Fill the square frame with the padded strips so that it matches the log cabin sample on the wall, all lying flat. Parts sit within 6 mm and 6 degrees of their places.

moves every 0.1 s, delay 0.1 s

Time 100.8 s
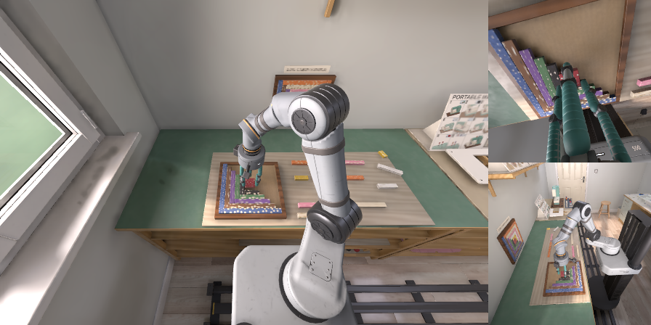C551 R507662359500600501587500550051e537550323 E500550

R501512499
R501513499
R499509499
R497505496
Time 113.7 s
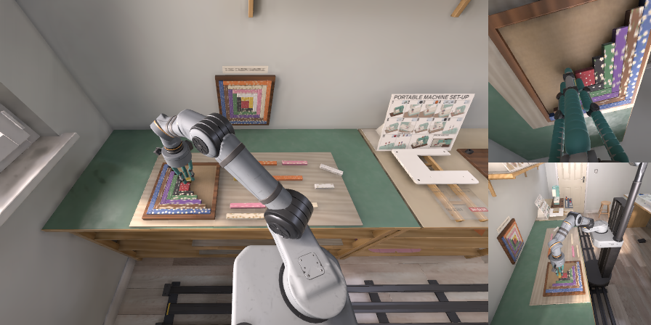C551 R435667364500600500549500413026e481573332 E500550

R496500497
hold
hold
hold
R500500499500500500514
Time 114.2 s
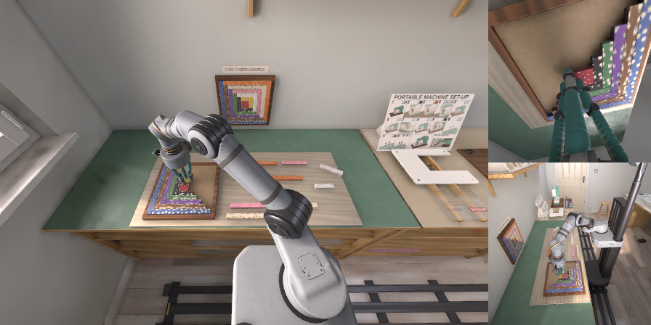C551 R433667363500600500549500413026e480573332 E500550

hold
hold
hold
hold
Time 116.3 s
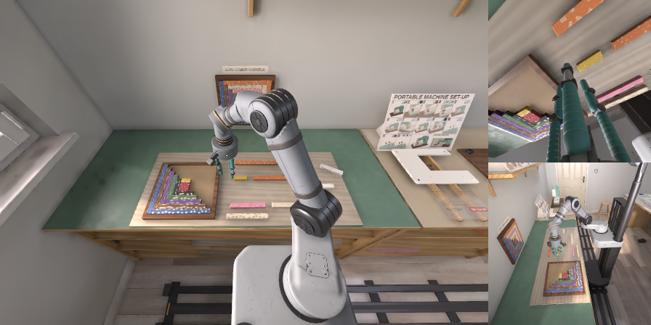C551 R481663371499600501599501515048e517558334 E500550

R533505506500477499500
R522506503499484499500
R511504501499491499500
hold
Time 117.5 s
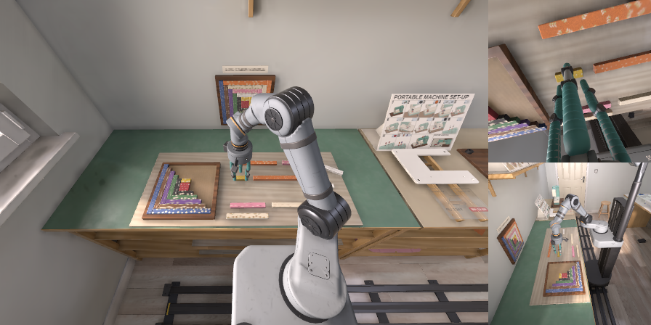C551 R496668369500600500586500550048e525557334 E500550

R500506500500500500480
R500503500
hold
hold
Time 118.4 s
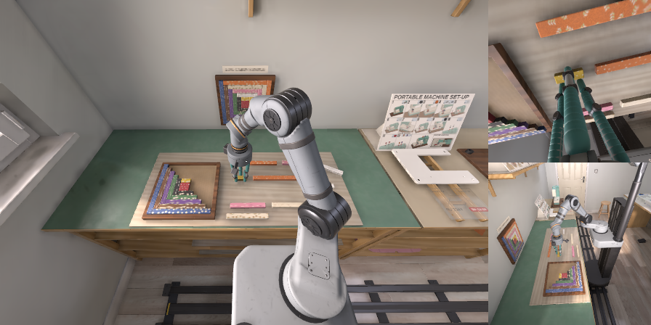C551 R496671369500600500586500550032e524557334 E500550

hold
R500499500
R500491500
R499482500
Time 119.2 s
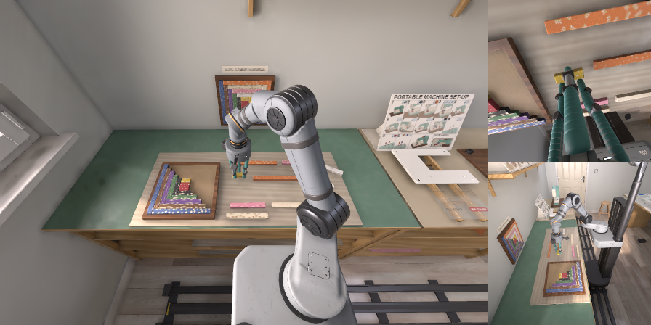C551 R495664368500600500584500554032e525554331 E500550

R465494493500470500500
R461498493500468500500
R460500494500467500500
R460500494500467501500
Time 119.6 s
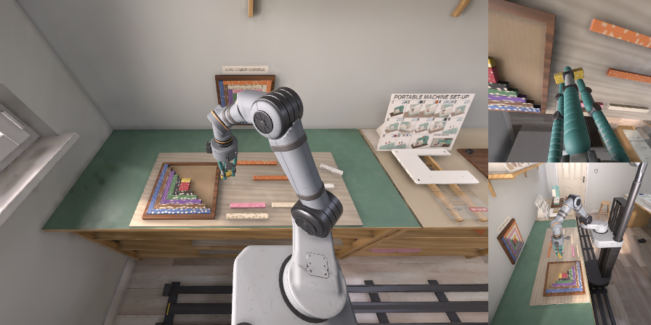C551 R479659366500600500552500586032e516556330 E500550

R460500493500467501500
R459500493500466501500
R459501493501466501500
R460502493501467501500
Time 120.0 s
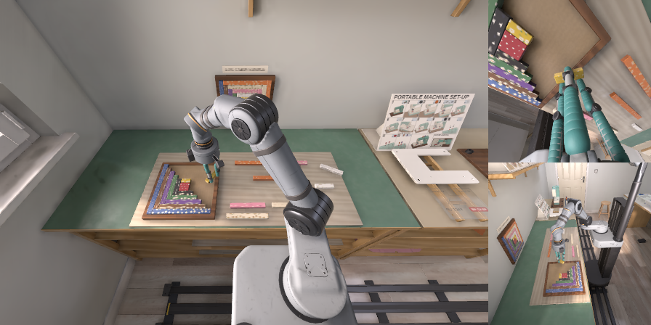C551 R462659363500600500504500600032e504560330 E500550

R463503494500470501500
R468504495500474501500
R477505497501481501500
R487505498501488500500
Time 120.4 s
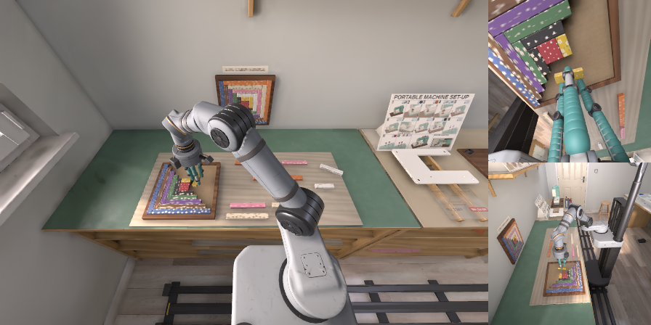C551 R446661360500600500460500592032e492565330 E500550

R494502499
R498501499500499501500
hold
hold
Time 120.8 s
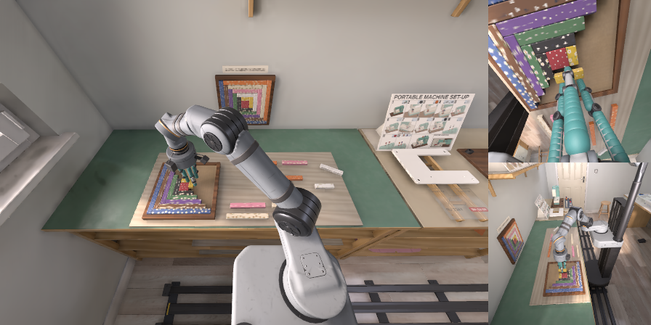C551 R442662359500600501450499587032e489567329 E500550

R501505501
R500511501
R500512500
R499509499501500500500
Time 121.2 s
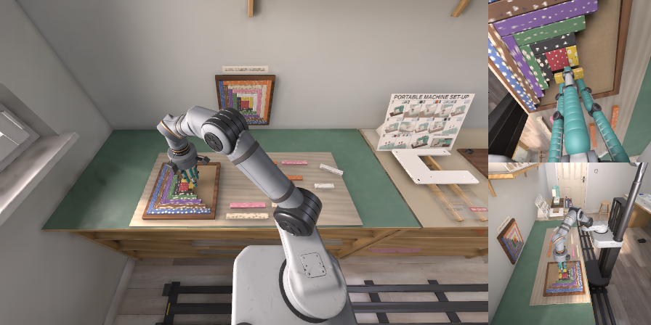C551 R442664360500600500450499587032e489568330 E500550

R497504497
R496501496
R496500496
hold
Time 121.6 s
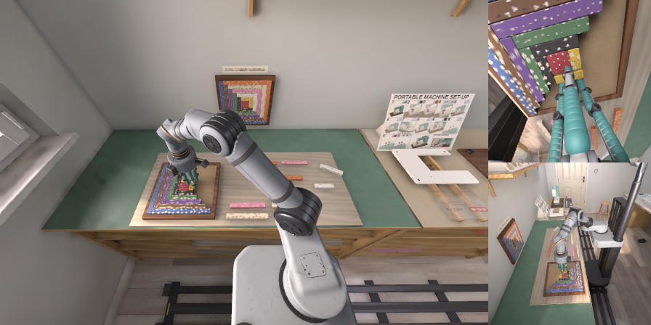C551 R441667359500600501450499587032e488568329 E500550

R499500499
hold
R499500499500500500513
hold
hold
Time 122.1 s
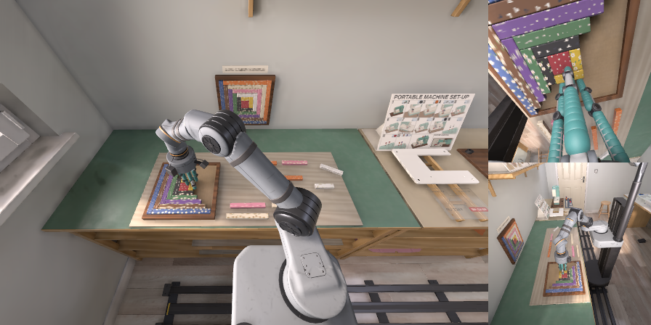C551 R441667358500600502450499587033e488568329 E500550

hold
R500499501499500500500
R501494501
R502488501499501500503
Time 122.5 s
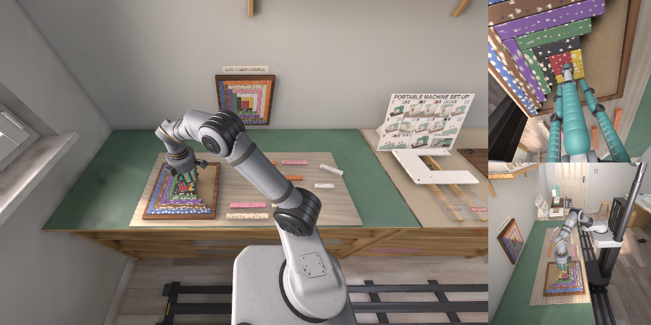C551 R441666358500600501450499587045e488569329 E500550

R508489500499502500500
R516495501499505500500
R531498501500510499500
R545499502500514499500
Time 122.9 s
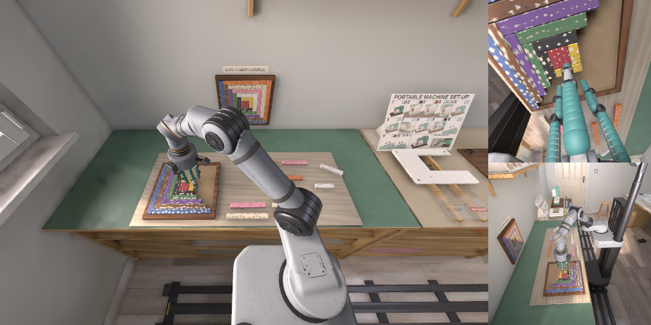C551 R444663358500600500453500588048e491566329 E500550

R556499501500517500500
R562499502500518500500
R564499502499518500500
R564500501499518499500e546487497
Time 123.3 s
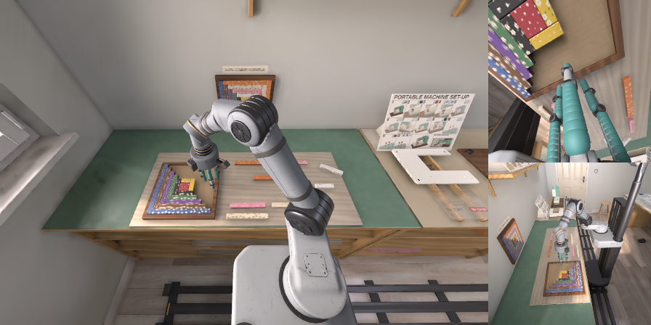C551 R467662359499600501475499597048e508558328 E500550

R564500501499518499500e546489496
R564500502499518499500
R563500502499518499500
R563500502500519499500
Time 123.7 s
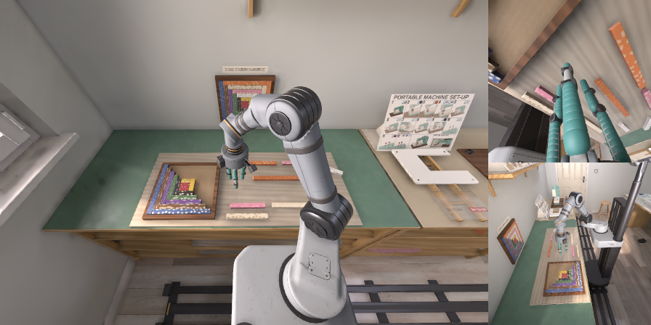C551 R495663360499600500502500600048e528552326 E500550

R564500502500518499500
R564500501500518499500
R564500502499518500500
R563500502499518500500
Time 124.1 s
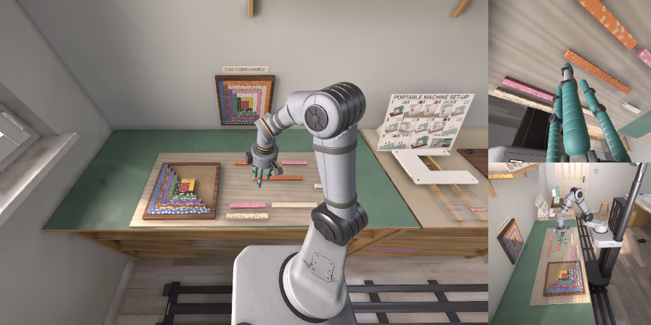C551 R522663361500600501530500595048e546549323 E500550

R563500502500518499500
R563500502500519499500
R563500502500518499500
R564500502500518499500
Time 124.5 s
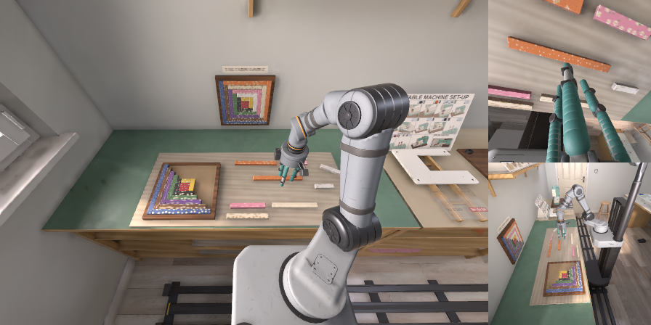C551 R550663361499600500555501584048e562547320 E500550

R563501502500518499500
R562502502500518499500
R558504502500517499500
R550505502500514499500
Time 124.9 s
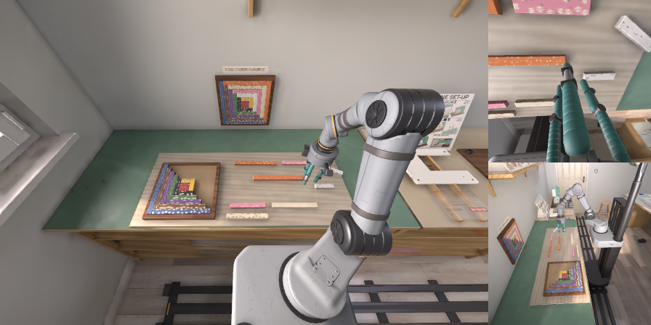C551 R578663362499600500575501566048e576548319 E500550

R536505502500510499500
R522505502500506499500
R510503501500503499500
hold
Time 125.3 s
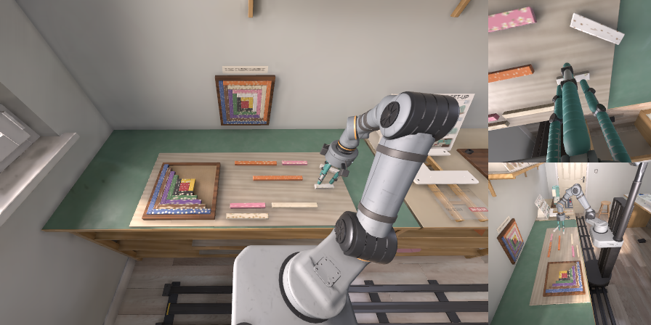C551 R595665362499600500585501553048e585551320 E500550

hold
hold
R500503491
R501507482
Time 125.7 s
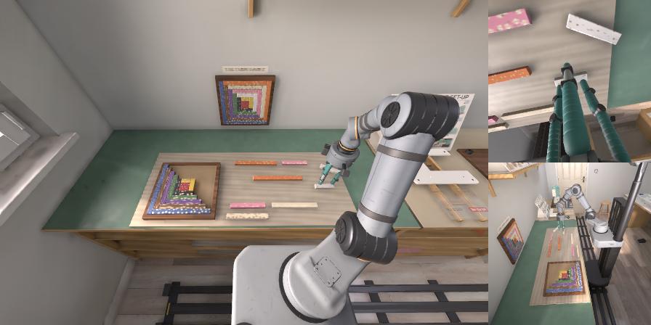C551 R595665362500600500585501552048e585551320 E500550

R501508484
R500509492
R500508498
R500507499500500500479
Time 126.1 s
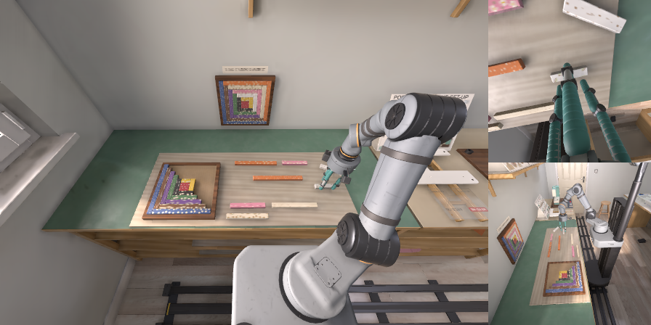C551 R596669357500600500585500552048e586551318 E500550

hold
R500501500
hold
hold
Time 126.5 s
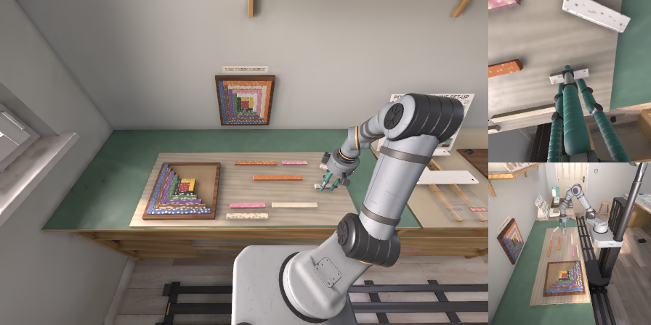C551 R596671357500600500585500552034e586552319 E500550

hold
hold
R500500500500500500492
R500499500
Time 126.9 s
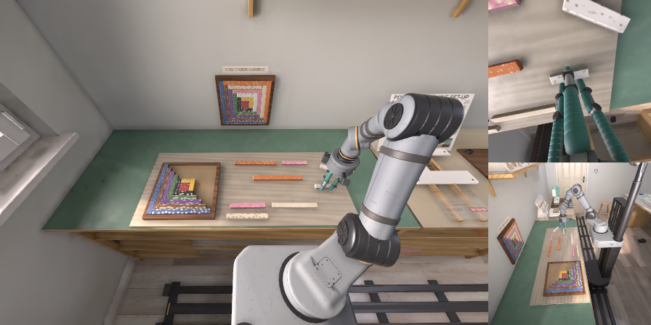C551 R596671357500600500585500552032e586552319 E500550

R500490500
R498482500
R493480500
R485483501
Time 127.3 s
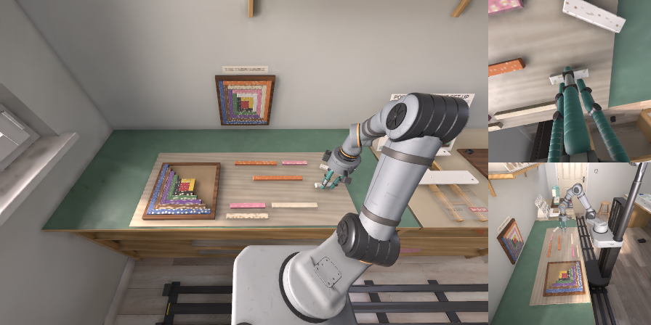C551 R596668356500600500585500552032e585550316 E500550

R470487503e485495492
R456490504e479495496
R447494503
R441497504
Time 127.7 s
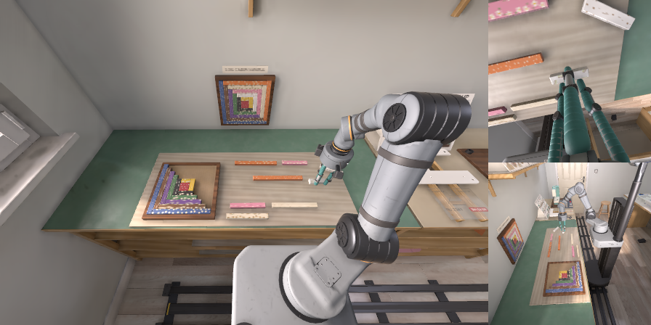C551 R583660358500600500586500552032e578547313 E500550

R439499504
R439500504500501500500
R438501504
R439500505500500501500
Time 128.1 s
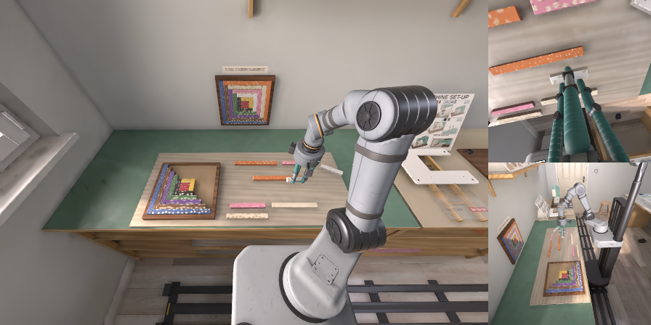C551 R560660359500600500586499552032e565546316 E500550

R439500505
R439500504
R438500505
R438500505
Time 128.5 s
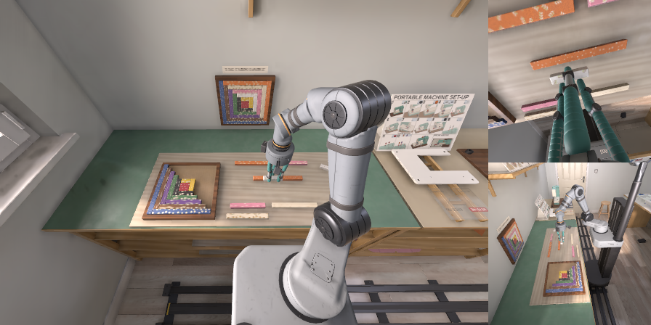C551 R530660362500600500586499551032e550547321 E500550

R438500505
R438500504
R439500504
R439500505
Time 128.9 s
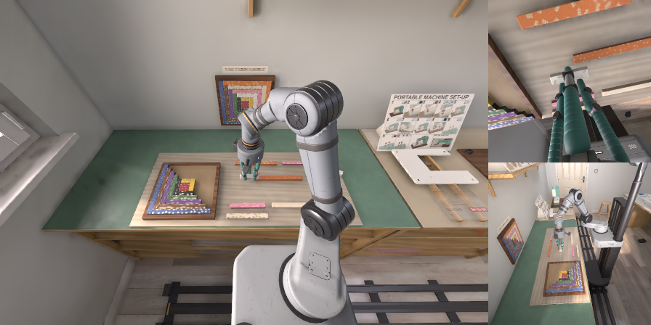C551 R503660364500600500586500551032e532550326 E500550

R438500506
R438500505
R439500505
R439500505
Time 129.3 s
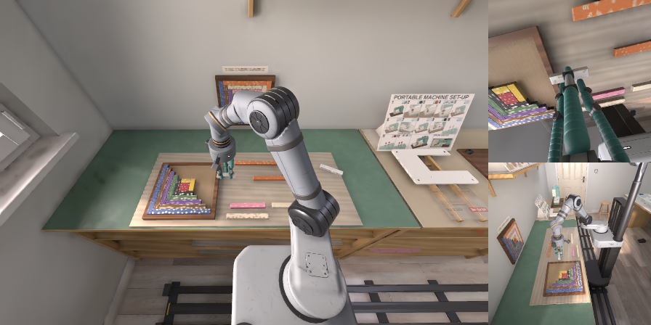C551 R480660365500600500586500551032e514556330 E500550

R438501505
R439502505
R443503504
R451504504
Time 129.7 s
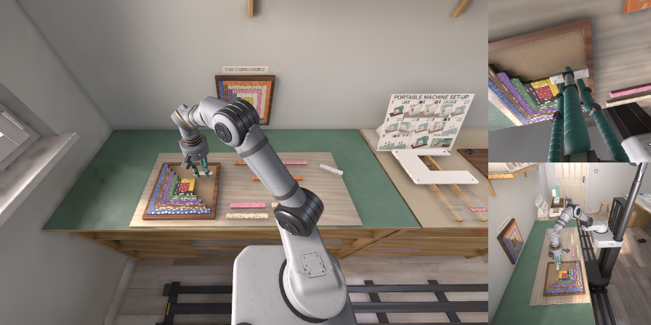C551 R450660368500600500586500551032e493565333 E500550

R465504503
R479504503501501501500
R491502502
hold
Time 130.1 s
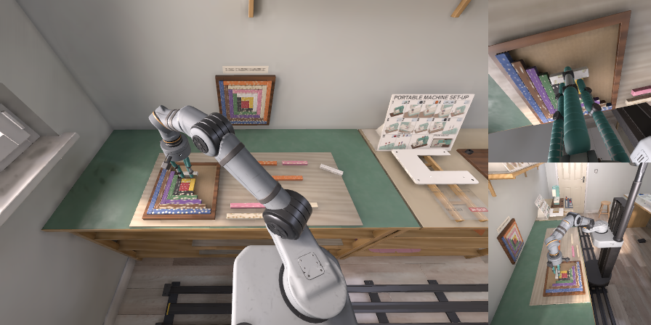C551 R434662369500600500586500550032e480574334 E500550

R500500500
hold
R500501500
R500506501
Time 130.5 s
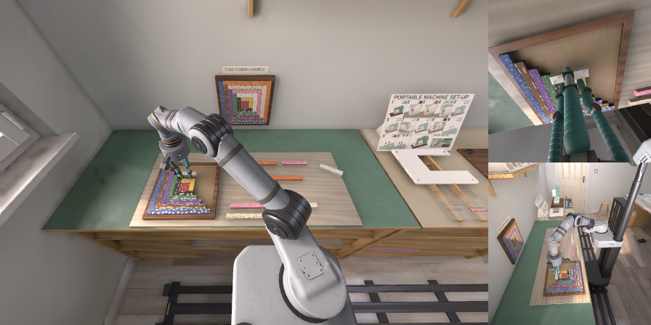C551 R433662369499600501587500550032e480574334 E500550

R500511501
R499512500
R498509498
R497505497
